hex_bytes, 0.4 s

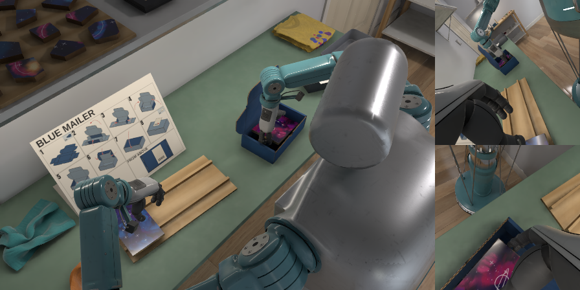R 209 989 893, 38 81 45, -46 59 -66, 96, tips 15 -9 124, 21 104 125, 5 107 125. L -167 859 494, 0 100 0, -56 0 -83, 41, tips 15 -19 124, 21 -74 125, 4 -74 125. Base. Camera 1856, 1 77 63, 100 -1 0

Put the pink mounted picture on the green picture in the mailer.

7F68028456FC7D98120008008008007FF81A7F07FD7FD80E800800800800800800941800800800800800800800800800800800800
